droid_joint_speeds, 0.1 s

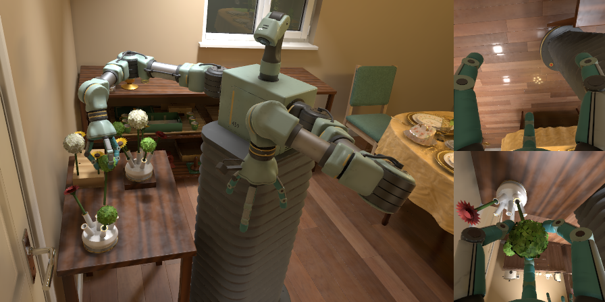R joints 89 66 -94 107 -95 77 53, 466 -273 245, 7 44 -89, -80 56 22, 47, tips 0 -34 147, 27 15 146, -26 15 146. L joints 102 61 -77 129 -118 131 -67, 354 281 378, 0 0 -100, 0 -100 0, 142, tips 0 82 147, 71 -41 147, -71 -41 147. Torso joints 442. Base. Camera 930 727 940, -62 -60 -50, -73 67 10

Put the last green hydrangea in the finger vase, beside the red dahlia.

[-0.14, -0.11, -0.04, -0.10, -0.02, -0.18, 0.04, 0.77, 0.000, 0.000, 0.000, 0.000, 0.000, 0.000, 0.000, 0.000, 0.000, 0.00, 0.00, 0.00, 0.00, 0.00, 0.00, 0.00, 0.00, 0.000, 0.000, 0.000, 0.000, 0.000, 0.000, 0.000, 0.000, 0.000, 0.001, 0.000, 0.000, 0.00]
